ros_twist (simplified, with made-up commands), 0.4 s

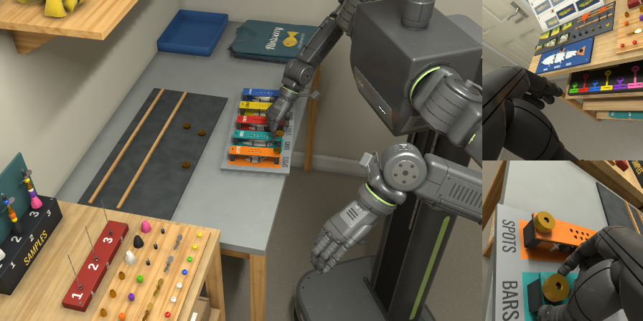R 239 -320 885, 0 0 -100, 87 49 -1, 22, tips 13 15 104, 13 63 105, 6 37 59, -8 34 52, -18 33 47. L 380 388 1194, 0 0 -100, -99 -17 0, 81, tips 13 10 103, 18 -89 104, 3 -90 105, -11 -90 102, -24 -88 86. Base. Camera 698 927 1963, -19 -72 -67, -96 27 -2

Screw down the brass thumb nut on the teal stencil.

right_twist: {linear: {x: 0.006, y: 0.008, z: 0.003}, angular: {x: 0.03, y: -0.01, z: 1.85}}
right_gripper: {position: 0.021}
right_thumb: {thumb_x: 0.001, thumb_y: 0.007, thumb_z: 0.000}
right_index: {index_x: 0.000, index_y: -0.005, index_z: 0.000}
right_middle: {middle_x: 0.000, middle_y: 0.000, middle_z: 0.004}
right_ring: {ring_x: 0.000, ring_y: -0.003, ring_z: 0.005}
right_little: {little_x: 0.002, little_y: 0.000, little_z: 0.008}
left_twist: {linear: {x: 0.002, y: 0.003, z: -0.001}, angular: {x: 0.00, y: 0.00, z: 0.00}}
left_gripper: {position: 0.081}
left_thumb: {thumb_x: 0.000, thumb_y: 0.000, thumb_z: 0.000}
left_index: {index_x: 0.000, index_y: 0.000, index_z: 0.000}
left_middle: {middle_x: 0.000, middle_y: 0.000, middle_z: 0.000}
left_ring: {ring_x: 0.000, ring_y: 0.000, ring_z: 0.000}
left_little: {little_x: 0.000, little_y: 0.000, little_z: 0.000}
cmd_vel: {linear: {x: 0.000, y: 0.000}, angular: {z: 0.000}}
